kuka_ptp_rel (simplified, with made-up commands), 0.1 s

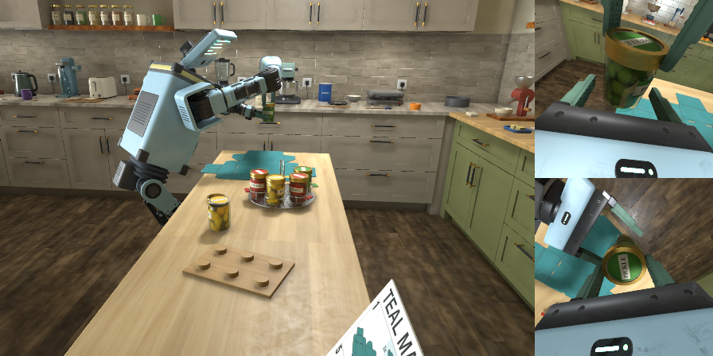R joints 134 14 -88 74 105 -100 -48, 549 -56 272, 0 0 -100, 95 33 0, 71. L joints 105 26 -89 121 8 -61 -101, 541 -51 200, 79 -55 -27, -57 -82 0, 94. Torso joints 405. Base. Camera -666 -1773 553, 55 77 -32, 82 -57 1

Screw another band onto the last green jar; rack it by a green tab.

R: GRIP(57.5)
L: PTP_REL {A1 0.13, A2 -0.83, A3 0.05, A4 -1.56, A5 0.24, A6 0.71, A7 -0.18}
